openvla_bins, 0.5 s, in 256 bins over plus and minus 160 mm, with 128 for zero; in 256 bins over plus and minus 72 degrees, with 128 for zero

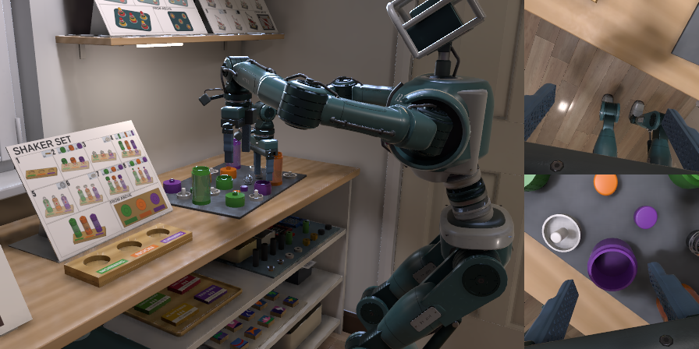R 4 -2 1732, -2 96 28, -46 -26 85, 73. L -62 -56 1336, -1 96 28, 32 -26 91, 110. Base. Camera 558, 1 -96 -28

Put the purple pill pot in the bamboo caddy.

127 149 135 128 128 128 169 128 128 128 128 128 128 255 128 128 128
